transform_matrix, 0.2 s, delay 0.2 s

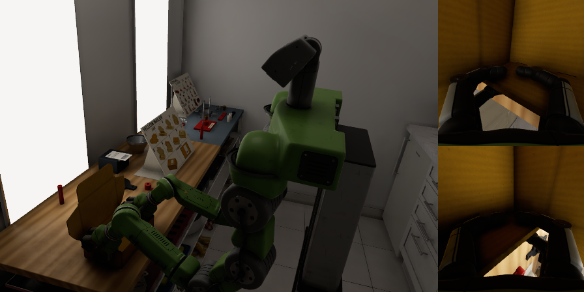R 608 -116 28, 68 2 -73, 73 1 68, 11, tips 18 -13 131, 18 14 131, -18 14 130, -18 -14 131. L 603 101 38, 61 -14 -78, -79 -9 -60, 12, tips 19 14 131, 18 -14 130, -18 -14 130, -18 12 130. Base. Camera -18 826 848, 26 -88 -40, -94 -32 8
right matrix: -0.023 0.733 0.680 0.608 1.000 0.015 0.018 -0.116 0.004 0.680 -0.733 0.028; gripper: 0.011; thumb: 0.018 -0.013 0.131; index: 0.018 0.014 0.131; middle: -0.018 0.014 0.130; ring: -0.018 -0.014 0.131
left matrix: -0.009 -0.793 0.609 0.603 -0.986 -0.093 -0.135 0.101 0.164 -0.602 -0.782 0.038; gripper: 0.012; thumb: 0.019 0.014 0.131; index: 0.018 -0.014 0.130; middle: -0.018 -0.014 0.130; ring: -0.018 0.012 0.130
base: 0.000 0.000 0.000

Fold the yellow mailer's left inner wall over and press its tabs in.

right matrix: -0.024 0.704 0.710 0.612 1.000 0.019 0.015 -0.123 -0.003 0.710 -0.704 0.016
left matrix: -0.006 -0.789 0.614 0.605 -0.993 -0.067 -0.096 0.116 0.117 -0.610 -0.783 0.040; gripper: 0.015; thumb: 0.018 0.017 0.132; middle: -0.018 -0.014 0.131; ring: -0.018 0.017 0.133
base: 0.000 0.000 -0.001
